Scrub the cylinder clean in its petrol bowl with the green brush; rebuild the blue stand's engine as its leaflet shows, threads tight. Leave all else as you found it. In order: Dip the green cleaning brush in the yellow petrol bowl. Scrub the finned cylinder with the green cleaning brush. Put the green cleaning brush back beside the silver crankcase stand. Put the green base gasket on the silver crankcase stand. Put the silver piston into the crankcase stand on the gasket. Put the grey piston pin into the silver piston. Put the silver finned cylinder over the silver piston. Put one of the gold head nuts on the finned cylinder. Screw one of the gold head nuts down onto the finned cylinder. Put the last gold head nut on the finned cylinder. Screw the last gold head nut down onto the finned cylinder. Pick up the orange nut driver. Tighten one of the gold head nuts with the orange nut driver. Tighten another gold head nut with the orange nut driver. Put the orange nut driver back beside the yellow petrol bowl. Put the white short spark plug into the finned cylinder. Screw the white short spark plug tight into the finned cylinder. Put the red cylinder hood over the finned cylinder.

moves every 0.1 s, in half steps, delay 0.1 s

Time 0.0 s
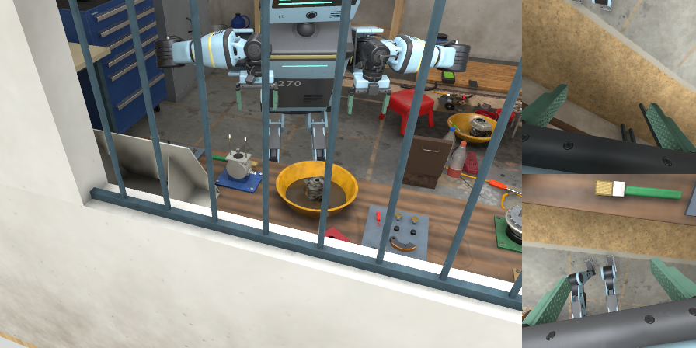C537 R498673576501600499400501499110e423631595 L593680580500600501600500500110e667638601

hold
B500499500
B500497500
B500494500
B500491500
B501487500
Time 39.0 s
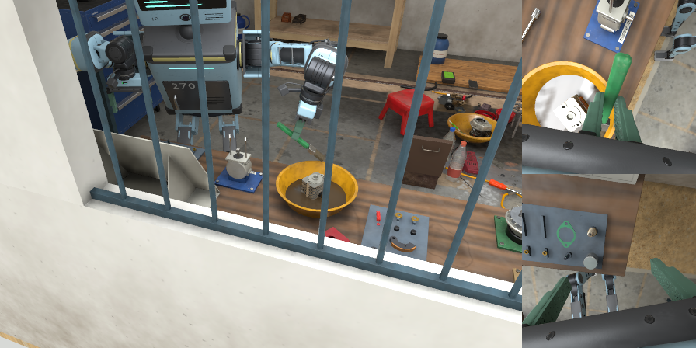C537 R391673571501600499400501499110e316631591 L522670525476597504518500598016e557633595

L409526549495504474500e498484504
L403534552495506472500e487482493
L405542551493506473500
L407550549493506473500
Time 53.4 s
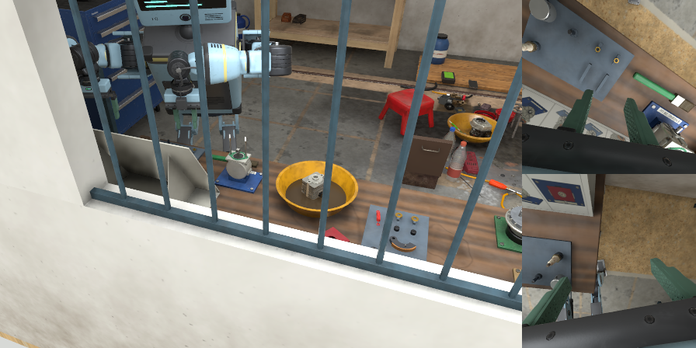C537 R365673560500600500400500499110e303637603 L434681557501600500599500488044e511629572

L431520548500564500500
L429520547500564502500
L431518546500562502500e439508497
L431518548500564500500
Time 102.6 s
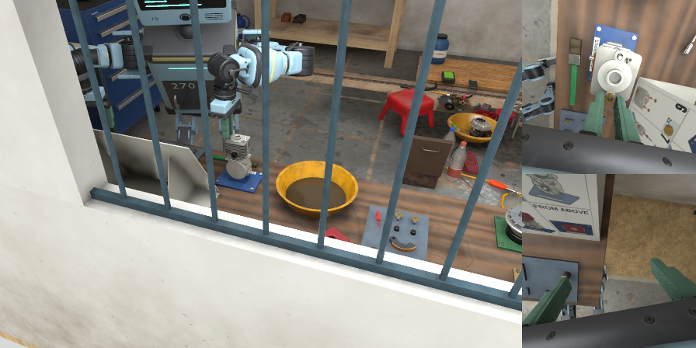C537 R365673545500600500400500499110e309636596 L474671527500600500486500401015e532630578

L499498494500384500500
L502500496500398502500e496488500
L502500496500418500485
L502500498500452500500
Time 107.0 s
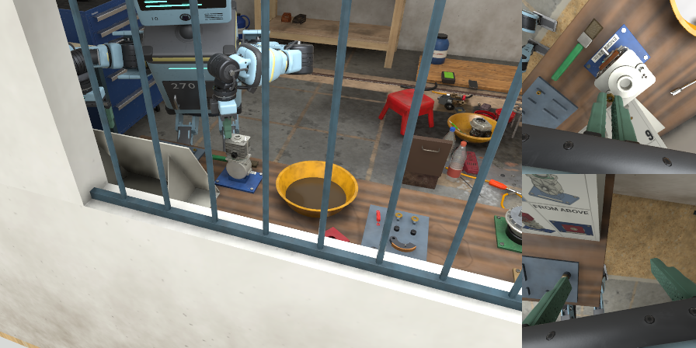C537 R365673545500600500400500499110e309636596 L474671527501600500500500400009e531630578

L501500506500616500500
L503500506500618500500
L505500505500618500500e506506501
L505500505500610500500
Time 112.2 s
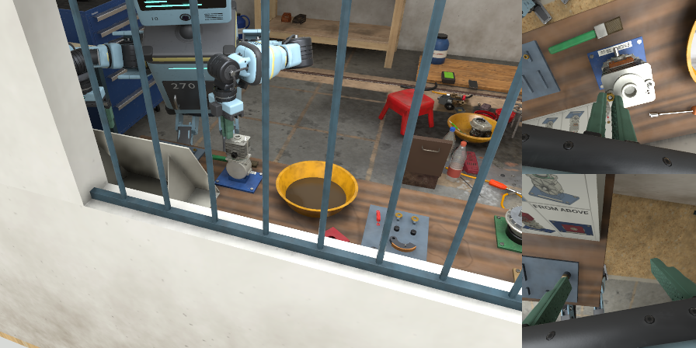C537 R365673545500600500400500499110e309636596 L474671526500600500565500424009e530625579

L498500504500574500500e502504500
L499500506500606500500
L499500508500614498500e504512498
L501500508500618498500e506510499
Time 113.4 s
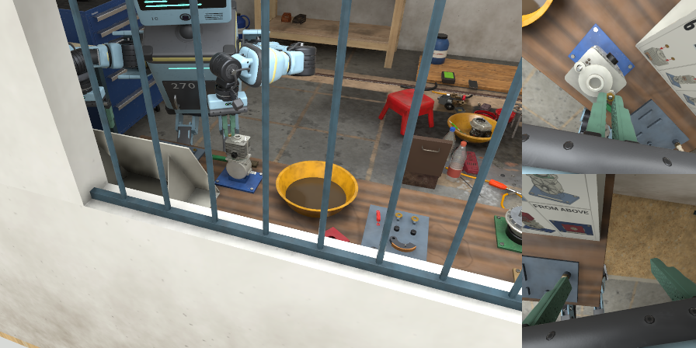C537 R365673545500600500400500499110e309636596 L475671529500600500402500482009e533631578

hold
hold
L500500500500498500510
L500500500500500500506
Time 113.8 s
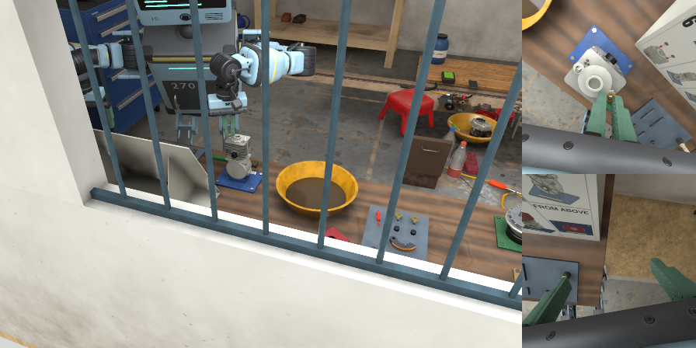C537 R365673545500600500400500499110e309636596 L475671529500600500402500483011e533631578

hold
hold
L498500500500472500500
L496500498500426500500e496486502
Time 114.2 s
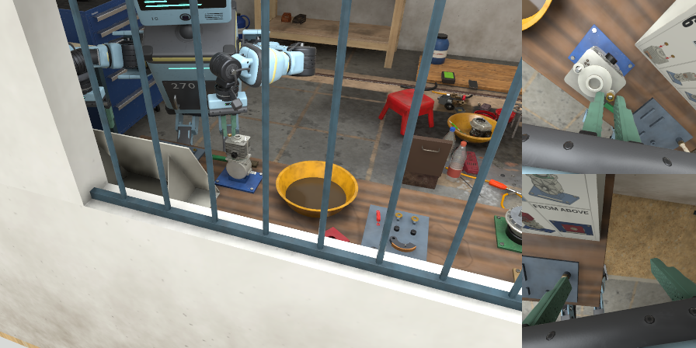C537 R365673545500600500400500499110e309636596 L475671529500600500403500475015e533631578

L496500496500394500500
L495498495500384500500
L495500495500382500500e494488503
L497500494500382500500
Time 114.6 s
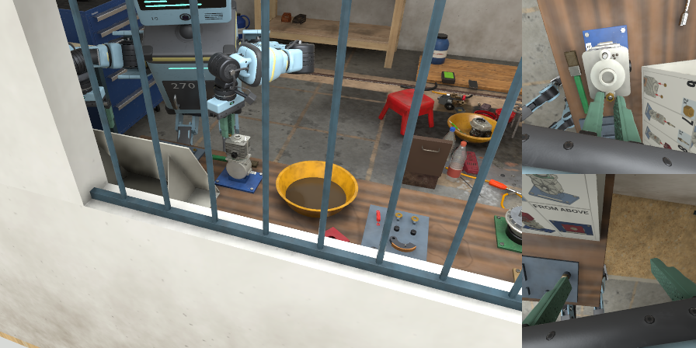C537 R365673545500600500400500499110e309636596 L474671528500600500454500411015e532628579

L497498494500384500500e494486503
L499500494500382500500
L502500496500390500500e496488502
L504500496500404500500
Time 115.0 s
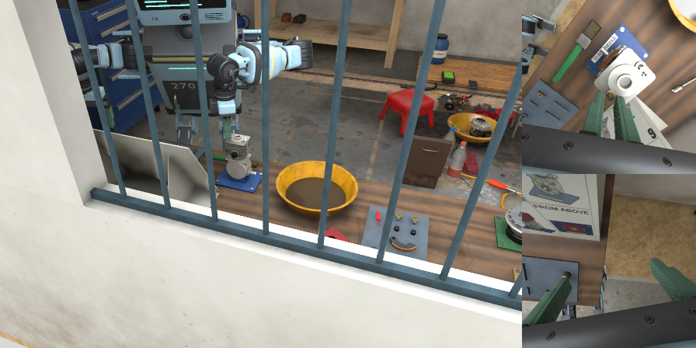C537 R365673545500600500400500499110e309636596 L474671526501600500538500408015e531626579

L502498496500432500485
L500500498500468500500
hold
hold
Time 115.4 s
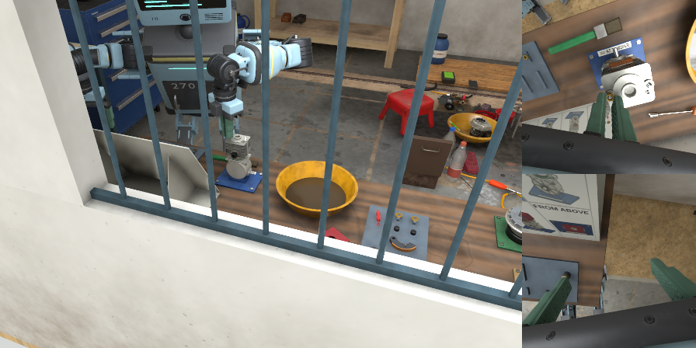C537 R365673545500600500400500499110e309636596 L475671526501600500565499424009e530625579

L498500502500528500500e502496504
L498500504500574500500
L499500506500606500500
L499500506500616500500e506510499
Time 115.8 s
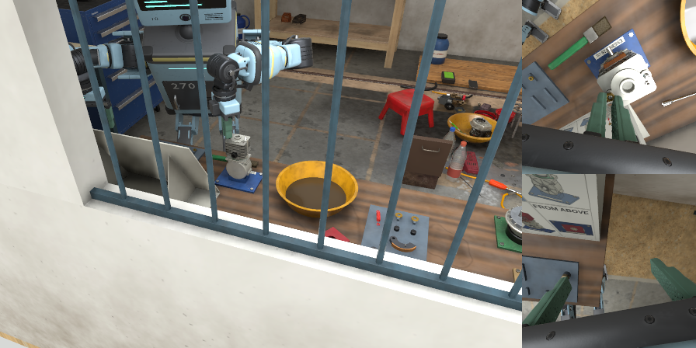C537 R365673545500600500400500499110e309636596 L474671527501600500523500403009e531626579

L501500508500618500500
L501500506500618500500
L503500506500618500500e506510499
L505500505500618500500
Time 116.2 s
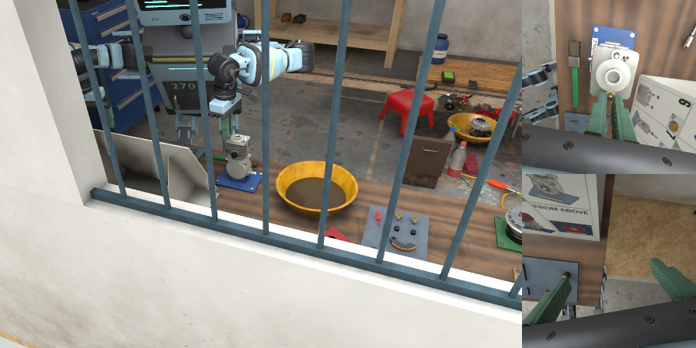C537 R365673545500600500400500499110e309636596 L474671528500600500438500421009e532629579

L504500504500610500500
L504500504500594500500e506506501
L504500502500568500510
L502500502500530500506
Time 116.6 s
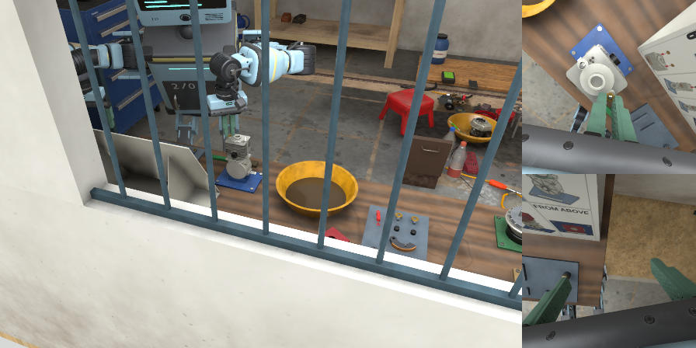C537 R365673545500600500400500499110e309636596 L475671528500600500403500475009e533630578

hold
hold
L498500498500474500500
L496500496500426500500
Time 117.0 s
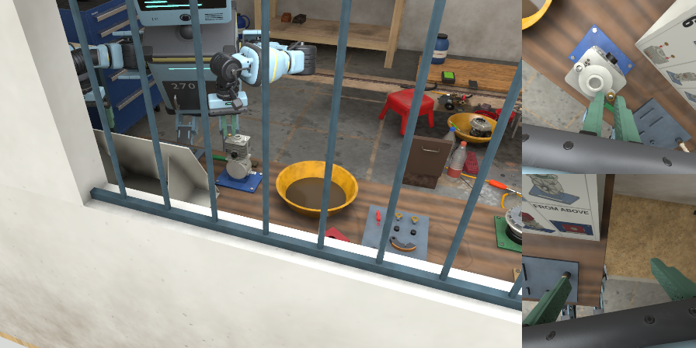C537 R365673545500600500400500499110e309636596 L475671529500600500402500480015e534631579

L494500497500394500500e494488501
L496500496500384500500
L496500496500382500500e492484501
L497502494500384500500
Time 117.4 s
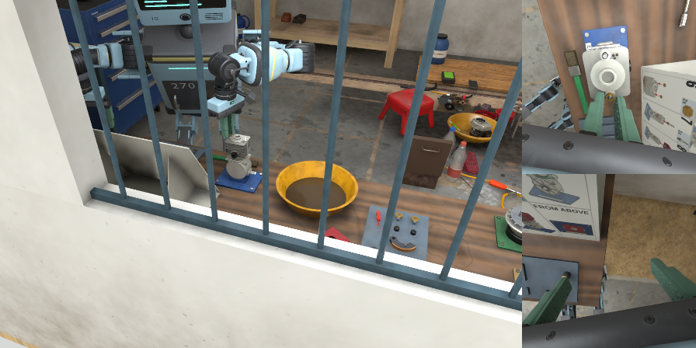C537 R365673545500600500400500499110e309636596 L474671528500600500454500411015e532628579

L497498494500384500500
L499500494500382500500e494486503
L501500494500390500500
L502500496500404502500
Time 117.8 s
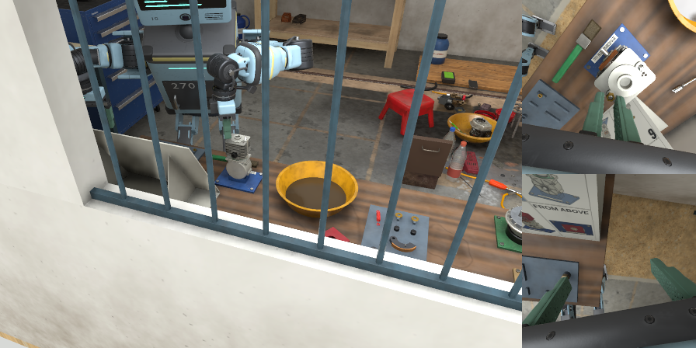C537 R365673545500600500400500499110e309636596 L474671527501600500529499404015e531626579

L502500496500434502485e498492502
L502500498500468500500
hold
hold
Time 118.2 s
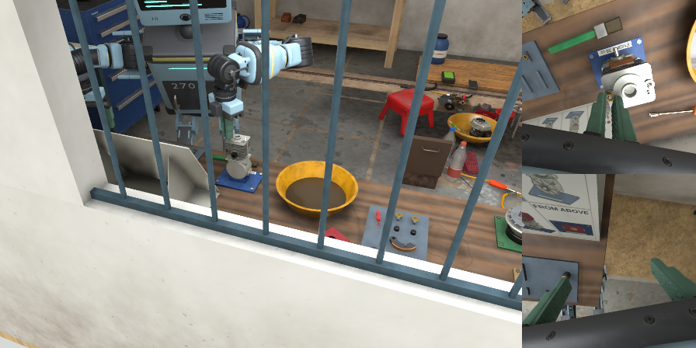C537 R365673545500600500400500499110e309636596 L475671526500600500565500424009e530624579

L500500502500528500500
L498500504500576500500
L499500506500606500500e504510498
L499498508500616500500
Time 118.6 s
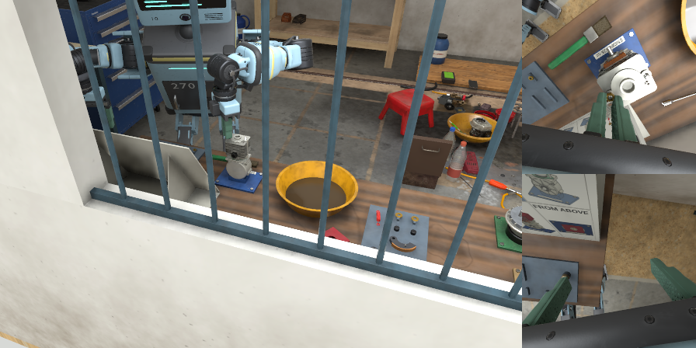C537 R365673545500600500400500499110e309636596 L474671526500600500532500405009e531626579

L501498508500618498500e504510498
L503498506500616498500e504512498
L503498506500616500500
L505498505500616500500e506510499
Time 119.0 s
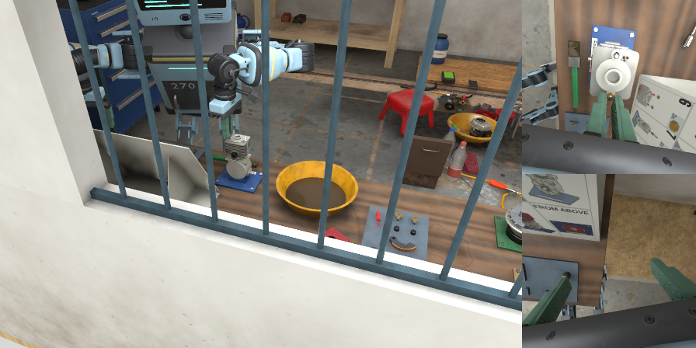C537 R365673545500600500400500499110e309636596 L474671528500600500438500421009e532629578

L504498504500610500500
L504498504500596500500
L504498502500568500510e504502502
L502498500500530500506
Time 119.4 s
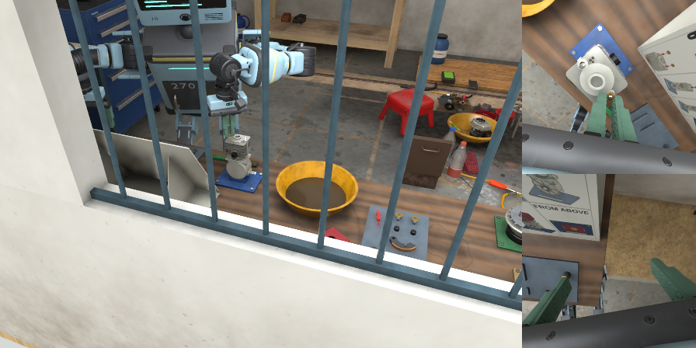C537 R365673545500600500400500499110e309636596 L475671529500600500403500475009e533631578

hold
hold
L498502500500474500500
L496500498500426500500
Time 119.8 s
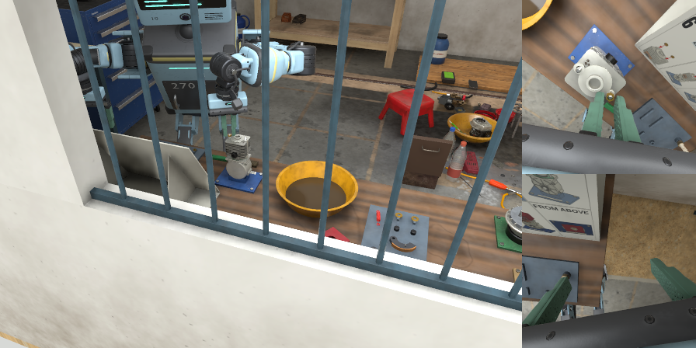C537 R365673545500600500400500499110e309636596 L475671528500600500402500480015e533631578

L496500496500394500500e494488501
L496500496500384500500
L496500496500382500500e492484501
L497500494500382500500
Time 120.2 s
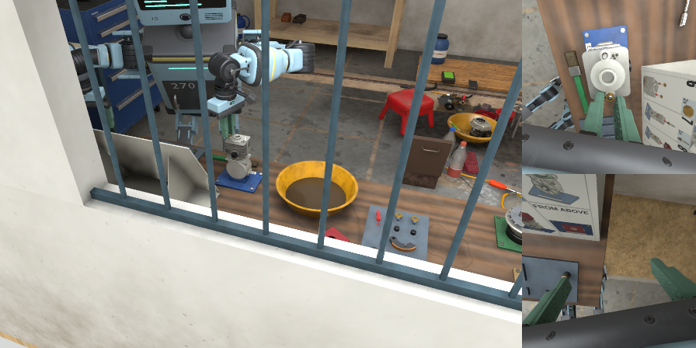C537 R365673545500600500400500499110e309636596 L474671528500600500445500417015e532629578

L497500494500384500500
L499502494500382500500e492486501
L501500494500390500500
L502498496500404500500
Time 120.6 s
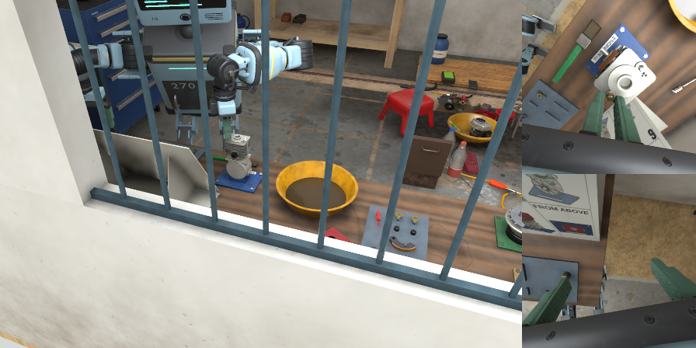C537 R365673545500600500400500499110e309636596 L474671526501600500529500404015e531626579

L502500496500434500485e496490502
L502500498500468500500
hold
hold
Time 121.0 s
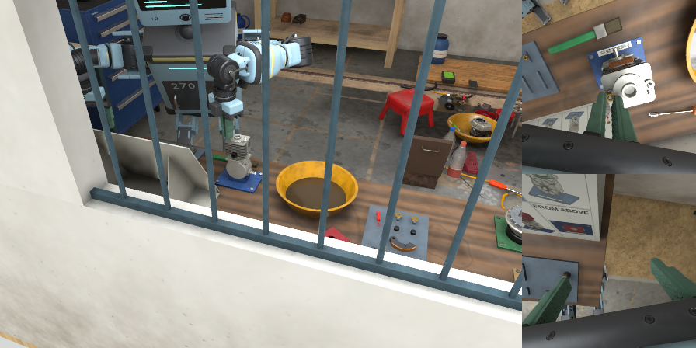C537 R365673545500600500400500499110e309636596 L475671526501600500565500424009e530624579

L498500502500528500500
L498500504500574500500
L499500506500606500500e506514497
L499500508500616500500
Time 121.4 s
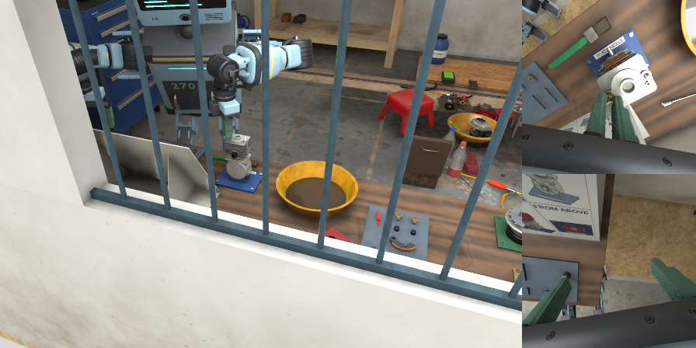C537 R365673545500600500400500499110e309636596 L474671526501600500533500405009e531626579

L501500508500616500500e506508499
L503498506500616500500e506506501
L503498506500618500500
L505498505500618500500
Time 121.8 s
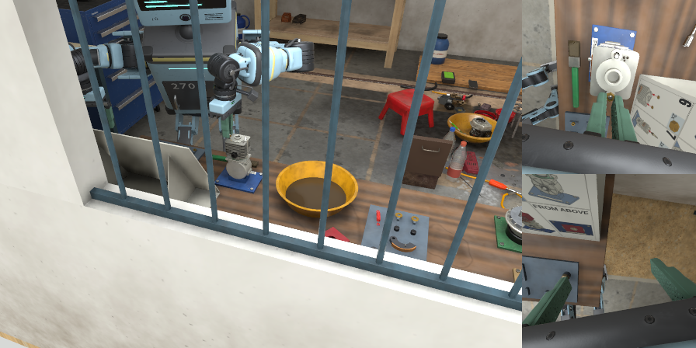C537 R365673545500600500400500499110e309636596 L474671528500600500447500415009e532628579

L504498504500610500500e506510499
L504498504500596500500
L504498502498566500500
L502498500500530500500
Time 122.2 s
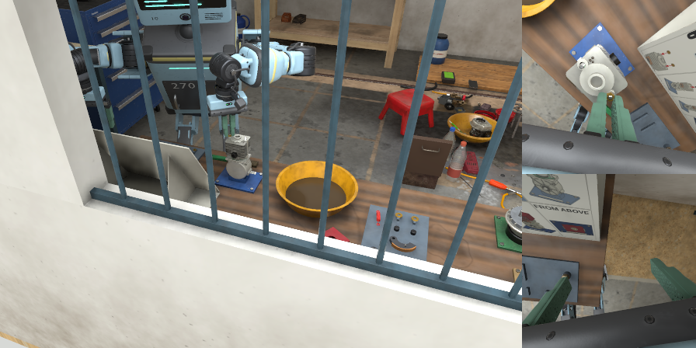C537 R365673545500600500400500499110e309636596 L475671529500600500402500480009e533631578

hold
hold
hold
hold
